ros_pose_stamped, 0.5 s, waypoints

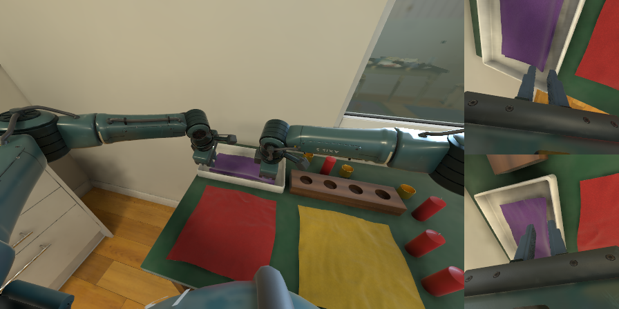R 535 -27 87, 38 -3 -92, -92 8 -38, 21. L 555 172 87, 39 -3 -92, -92 8 -39, 20. Base. Camera 114 16 487, 77 15 -62, 19 -98 0
right_pose: {position: {x: 0.5354, y: -0.0272, z: 0.0865}, orientation: {x: -0.663, y: 0.723, z: -0.143, w: 0.132}}
right_gripper: {position: 0.0209}
left_pose: {position: {x: 0.5552, y: 0.1718, z: 0.0874}, orientation: {x: -0.664, y: 0.721, z: -0.146, w: 0.135}}
left_gripper: {position: 0.0202}
base: {forward: 0.0000, left: 0.0000, turn_left: 0.000}

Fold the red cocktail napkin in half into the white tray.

right_pose: {position: {x: 0.5315, y: -0.0269, z: 0.0938}, orientation: {x: -0.664, y: 0.724, z: -0.138, w: 0.128}}
left_pose: {position: {x: 0.5522, y: 0.1723, z: 0.0945}, orientation: {x: -0.665, y: 0.722, z: -0.141, w: 0.128}}
left_gripper: {position: 0.0232}
base: {forward: -0.0001, left: -0.0002, turn_left: 0.000}
